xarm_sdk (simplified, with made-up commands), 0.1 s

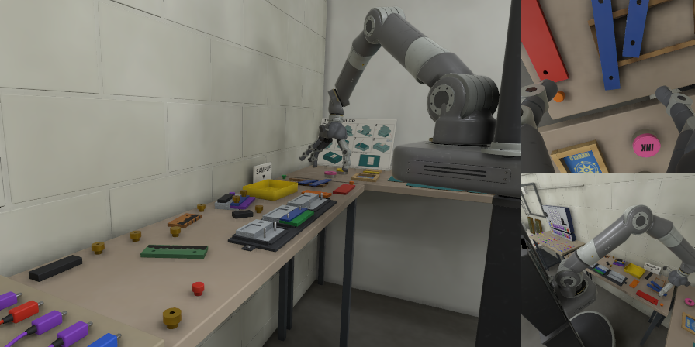R 587 -326 882, 1 17 -99, 99 -10 -1, 126, tips 0 -77 176, 30 125 157, 0 73 178, -30 124 157. Base. Camera -129 963 1085, 64 -75 -17, -76 -65 1
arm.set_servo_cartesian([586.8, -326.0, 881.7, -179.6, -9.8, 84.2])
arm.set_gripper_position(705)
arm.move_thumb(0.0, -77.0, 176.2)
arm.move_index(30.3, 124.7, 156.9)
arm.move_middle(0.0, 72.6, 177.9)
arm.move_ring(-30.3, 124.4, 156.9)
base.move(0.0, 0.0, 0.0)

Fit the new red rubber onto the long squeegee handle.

arm.set_servo_cartesian([574.1, -317.4, 882.5, -176.6, -7.8, 65.2])
arm.set_gripper_position(616)
arm.move_thumb(0.0, -71.0, 176.2)
arm.move_index(30.3, 125.0, 156.5)
arm.move_middle(0.0, 60.6, 177.9)
arm.move_ring(-30.3, 123.8, 157.5)
